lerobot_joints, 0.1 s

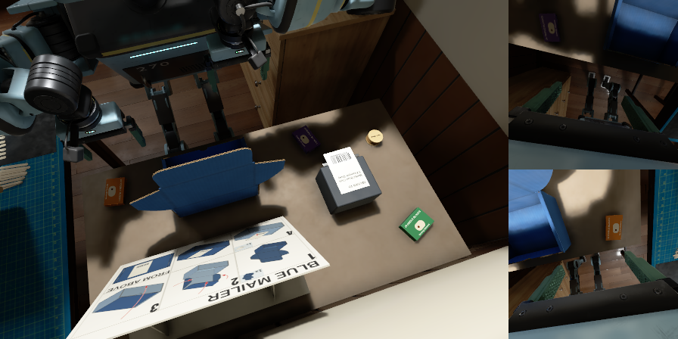R joints 146 42 -88 119 -65 97 -101, 402 -160 169, 0 0 -100, 0 -100 0, 110. L joints 151 42 -80 126 126 -100 89, 332 153 210, 0 0 -100, 0 -100 0, 110. Torso joints 341. Base. Camera 782 53 735, -38 12 -92, 29 96 0
{"right_j1.pos": 146.4, "right_j2.pos": 42.1, "right_j3.pos": -87.8, "right_j4.pos": 119.1, "right_j5.pos": -64.5, "right_j6.pos": 97.1, "right_j7.pos": -100.9, "right_grip.pos": 100, "left_j1.pos": 151.2, "left_j2.pos": 42.0, "left_j3.pos": -80.0, "left_j4.pos": 126.3, "left_j5.pos": 125.9, "left_j6.pos": -99.6, "left_j7.pos": 89.4, "left_grip.pos": 100, "t1.pos": 341.5, "forward.pos": 0.0, "left.pos": 0.0, "turn_left.pos": 0.0}

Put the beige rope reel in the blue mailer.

{"right_j1.pos": 146.4, "right_j2.pos": 42.1, "right_j3.pos": -87.8, "right_j4.pos": 119.1, "right_j5.pos": -64.5, "right_j6.pos": 97.1, "right_j7.pos": -100.9, "right_grip.pos": 78, "left_j1.pos": 151.2, "left_j2.pos": 42.0, "left_j3.pos": -80.0, "left_j4.pos": 126.3, "left_j5.pos": 125.9, "left_j6.pos": -99.6, "left_j7.pos": 89.4, "left_grip.pos": 71, "t1.pos": 341.5, "forward.pos": 0.0, "left.pos": 0.0, "turn_left.pos": 0.0}
